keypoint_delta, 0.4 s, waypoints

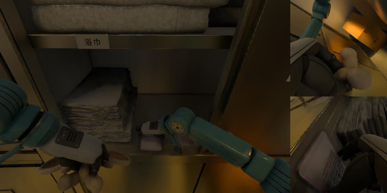R 27 473 434, 6 88 46, -98 -4 21, 87, tips 13 -4 124, 21 98 125, 4 98 126. L -123 311 184, -1 99 17, -100 0 -4, 12, tips 15 -23 124, 22 -49 125, 3 -50 126. Base. Head 0 32. Camera 614, 0 52 85, 100 0 0

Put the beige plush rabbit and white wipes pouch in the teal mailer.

R501501500477500505521502494t502507500i500492500m500493499 L500500501512500500489500500t501486497i499508497m501506497 B500500500 E499500
